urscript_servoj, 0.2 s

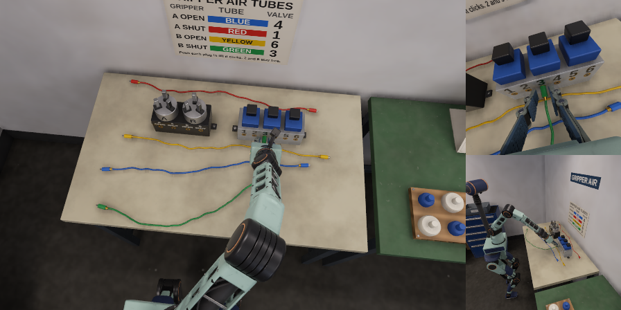R joints 44 41 27 104 24 3 128, 664 -197 70, 65 0 -76, 0 -100 0, 29. Torso joints 355. Base. Camera 141 -130 1186, 38 3 -92, 11 -99 1
servoj([0.7707, 0.7083, 0.4695, 1.8074, 0.4203, 0.0467, 2.2263])
rq_move(202)
set_torso([0.355])
set_base([0.000, 0.000, 0.0000])

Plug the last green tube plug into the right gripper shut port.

servoj([0.8394, 0.6270, 0.5402, 1.8918, 0.4129, 0.0694, 2.1958])
rq_move(195)
set_base([0.000, 0.000, 0.0001])
